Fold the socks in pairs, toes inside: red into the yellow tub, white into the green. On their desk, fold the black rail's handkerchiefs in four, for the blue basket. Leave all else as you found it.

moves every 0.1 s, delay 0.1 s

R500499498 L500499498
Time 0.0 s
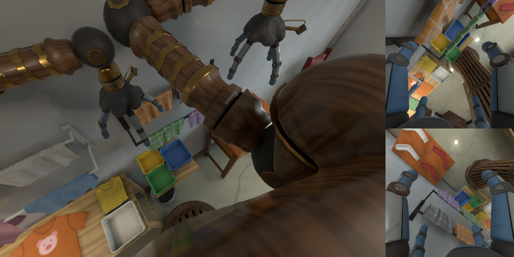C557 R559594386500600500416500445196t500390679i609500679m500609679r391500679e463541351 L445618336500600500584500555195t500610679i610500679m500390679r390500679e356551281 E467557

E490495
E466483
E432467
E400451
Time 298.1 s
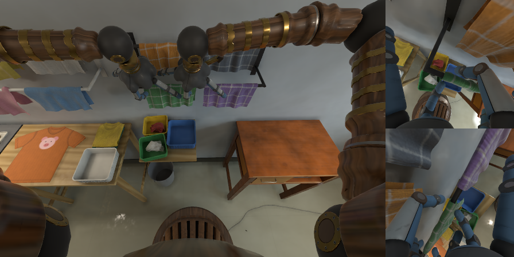C555 R499609386499586550466547418038t500472679i646500657m500529679r354500657e603535343 L451609385499587550533453582039t500529679i646500657m500471679r354500657e354537314 E500554

Rt500505500m500495500 Lt500495500m500505500
Rt500505500m500495500 Lt500495500m500505500
Rt500505500m500494500 Lt500495500m500505500
Rt500505500m500494500 Lt500495500m500505500
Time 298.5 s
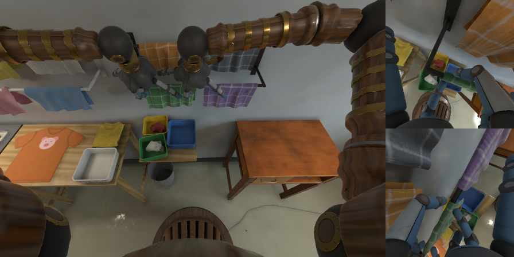C555 R499609386499586550466547418026t500478679i646500657m500524679r354500657e603536343 L451609385499587550533453582027t500523679i646500657m500476679r354500657e354537314 E500554

Rt500505500m500494500 Lt500495500m500505500
Rt500505500m500494500 Lt500495500m500506500
Rt500506499m500494499 Lt500494500m500506500
Rt500507499m500492499 Lt500493499m500506499
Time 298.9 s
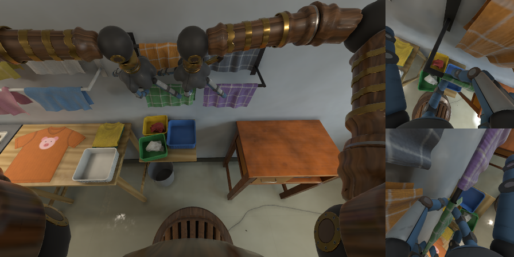C555 R499609386499586550466547418016t500483680i646500657m500518680r354500657e603535343 L451609385499587550533453582017t500518680i646500657m500482679r354500657e354537314 E500554

Rt500504498m500495497 Lt500498498m500507499
Rt500507496i498500502m500489495r503500503 Lt500495497m500504498
Rt500510495i493500506m499487493r507500506 Lt500491495i497500502m500509495r503500502
Ri492500507r507500506 Lt500488495i493500506m501511494r507500506
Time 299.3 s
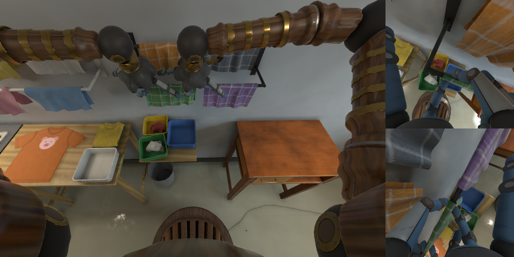C555 R499609386499586550467547418014t500483680i646500658m501517681r354500658e603535344 L451609385499587550533453582015t500519681i646500657m499484681r354500657e354537314 E500555

Ri492500507r508500506 Li492500506r508500506
Ri492500506r508500506 Li492500506r508500506
Rr508500506 Li492500506r508500506
Ri495500503r508500505 Li492500505r508500505
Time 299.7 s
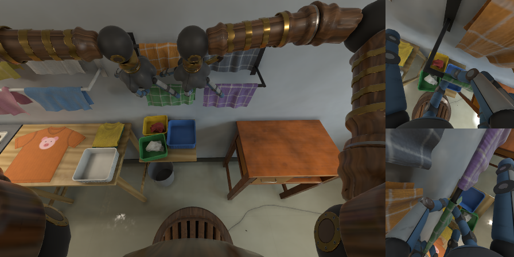C555 R499609386499586550467547418014t500484680i637500666m501517681r363500665e603535343 L451608385499587550533453582014t500517681i638500664m499484680r362500664e354537314 E500554

Ri495500503r508500505 Li492500505r508500505
Ri494500504r506500504 Li492500505r508500505
Ri493500504r507500504 L501500498500501501500r507500504
Rr505500502 Li495500503r506500504
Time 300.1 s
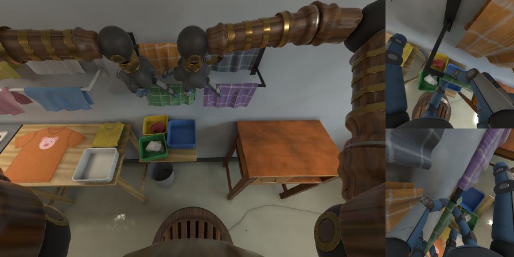C555 R499609386499586550467547418014t500484680i630500670m501517681r373500671e603535343 L451608385499587550533453582014t500517681i629500670m499484680r371500670e354537314 E500554

R501500498r503500501 L501499498i494500503r505500503
Ri497500501r502500501
R501499498i497500501 Li497500502
L501498497
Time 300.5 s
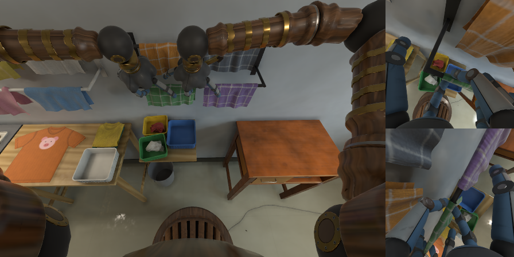C555 R499609386499586550467547418014t500484680i623500674m501517681r378500674e603535343 L451608385499587550534453582014t500517681i622500674m499484680r378500674e354537314 E500554

R501499497i499500501
R502498497 L501497497
R502497497
R501497496 L502497497
R501497496 L502496496
